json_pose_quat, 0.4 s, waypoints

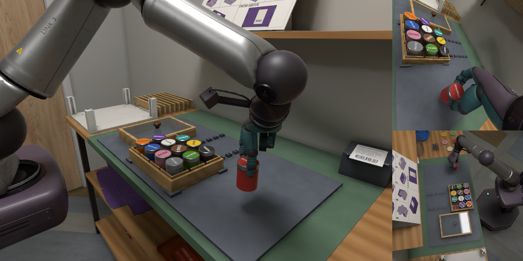R 480 -259 128, 0 0 -100, 70 71 0, 41, tips 15 17 124, 24 73 126, 7 72 125, -10 40 58, -21 39 53. Base. Camera 93 -549 394, 59 72 -37, 77 -64 -1
{"arm": {"position": [0.480, -0.259, 0.128], "rotation": [0.001, 0.381, 0.925, 0.001], "gripper": 0.041, "thumb": [0.015, 0.017, 0.124], "index": [0.024, 0.073, 0.126], "middle": [0.007, 0.072, 0.125], "ring": [-0.010, 0.040, 0.058], "little": [-0.021, 0.039, 0.053]}, "base": [0.000, 0.000, 0.000]}

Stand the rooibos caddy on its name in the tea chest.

{"arm": {"position": [0.492, -0.160, 0.173], "rotation": [-0.003, 0.381, 0.925, -0.001], "gripper": 0.026, "thumb": [0.016, 0.032, 0.122], "index": [0.023, 0.065, 0.124], "middle": [0.006, 0.065, 0.123], "ring": [-0.011, 0.042, 0.057], "little": [-0.021, 0.040, 0.052]}}
